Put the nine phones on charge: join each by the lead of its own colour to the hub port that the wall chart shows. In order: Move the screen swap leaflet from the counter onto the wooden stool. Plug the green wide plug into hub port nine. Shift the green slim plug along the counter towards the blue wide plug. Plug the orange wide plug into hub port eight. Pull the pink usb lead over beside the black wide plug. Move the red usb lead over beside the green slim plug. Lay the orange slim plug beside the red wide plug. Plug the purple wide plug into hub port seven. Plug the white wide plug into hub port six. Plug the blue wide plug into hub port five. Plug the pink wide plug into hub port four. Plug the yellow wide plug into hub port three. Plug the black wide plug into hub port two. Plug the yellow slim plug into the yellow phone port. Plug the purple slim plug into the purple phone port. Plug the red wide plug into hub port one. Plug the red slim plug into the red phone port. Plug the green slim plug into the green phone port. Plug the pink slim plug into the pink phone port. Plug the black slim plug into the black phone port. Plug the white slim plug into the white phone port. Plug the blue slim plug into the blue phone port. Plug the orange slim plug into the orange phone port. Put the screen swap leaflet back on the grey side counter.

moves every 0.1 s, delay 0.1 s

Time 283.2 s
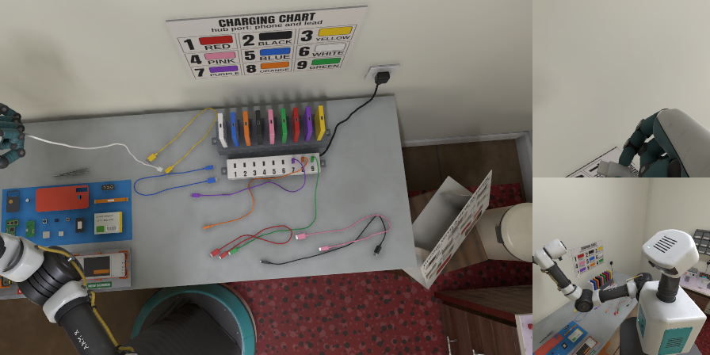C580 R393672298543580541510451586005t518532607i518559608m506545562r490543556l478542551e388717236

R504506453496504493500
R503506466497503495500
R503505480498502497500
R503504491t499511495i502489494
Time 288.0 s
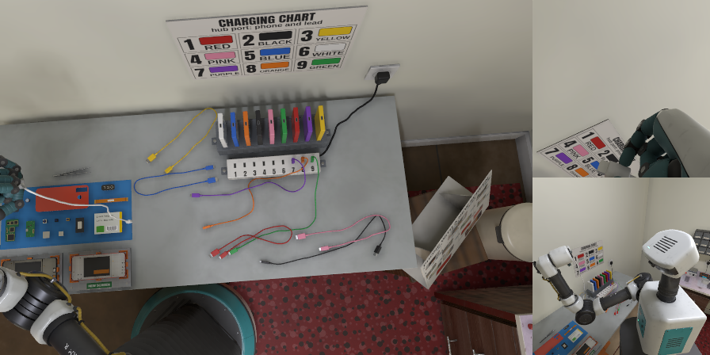C580 R394674279552578535510454588005t519532607i518559608m506545562r490543556l478542551e379721223

hold
hold
hold
hold
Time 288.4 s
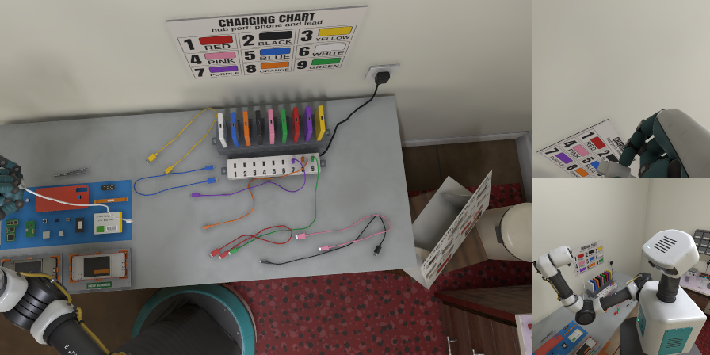C580 R394674279552578535510454588005t519532607i518559608m506545562r490543556l478542551e379721223

hold
hold
hold
R503511505504501498500
R504523511507502496500
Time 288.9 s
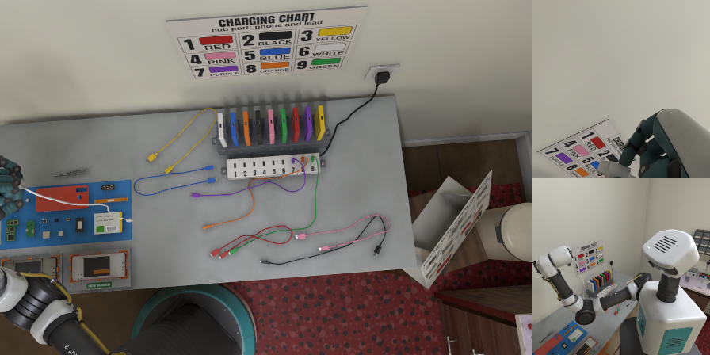C580 R394674279552578535510454588005t519532607i518559608m506545562r490543556l478542551e379721223

R508537517510503494500i501493496
R514546519512503493500i501494496
R526551513508504493500
R537551506502504494500
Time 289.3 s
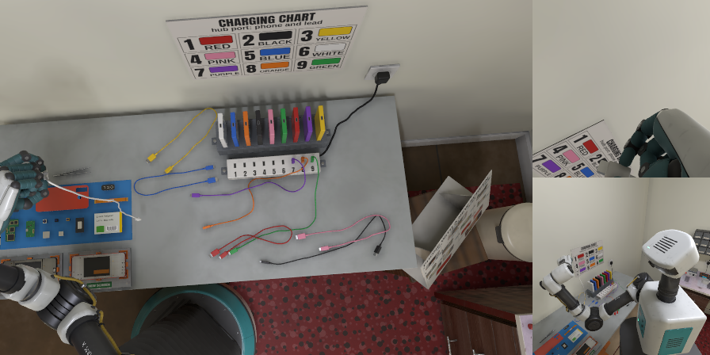C580 R400692286562566543508440580005t519532607i518559607m506545562r490543556l478542551e391744218

R543549503499504494500
R544550503498504493500t500505498i502493496
R544548503498504493500t500506497i502492495
R545547503498504493500t500508497i502491495
